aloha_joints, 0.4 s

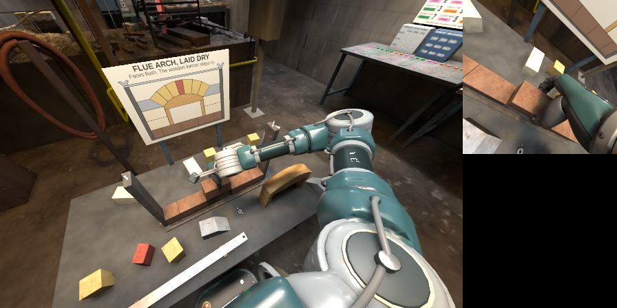R joints 79 59 -104 127 40 -68 83, 444 -145 130, -13 3 -99, 99 -2 -13, 51, tips 15 16 125, 24 82 126, 7 82 125, -10 42 56, -22 42 51. Torso joints 685. Base. Camera 122 -42 684, 58 -32 -75, -48 -88 0
[1.380, 1.030, -1.811, 2.225, 0.706, -1.183, 1.455, 0.53, 0.015, 0.016, 0.125, 0.024, 0.082, 0.126, 0.007, 0.082, 0.125, -0.010, 0.042, 0.056, -0.022, 0.042, 0.051, 0.685, 0.000, 0.000, 0.000]

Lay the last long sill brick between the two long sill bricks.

[1.359, 1.022, -1.816, 2.216, 0.675, -1.179, 1.468, 0.38, 0.018, 0.055, 0.112, 0.022, 0.061, 0.122, 0.006, 0.059, 0.119, -0.011, 0.043, 0.056, -0.022, 0.042, 0.051, 0.685, 0.000, 0.000, 0.000]
